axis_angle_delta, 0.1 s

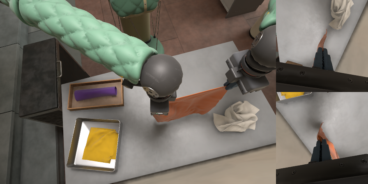R 894 -61 338, 0 0 -100, -97 24 0, 3. L 889 183 335, -1 -2 -100, 100 1 -1, 2. Base. Camera 1028 -109 830, -36 -2 -93, 21 97 -10

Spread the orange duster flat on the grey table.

right position: 0.3 0.1 -0.1; rotation: -0.09 -0.89 -0.44 0.4; gripper: 0.6
left position: 0.4 0.0 0.2; rotation: 0.94 -0.27 -0.20 1.5; gripper: 0.0
base: 0.0 0.0 0.0
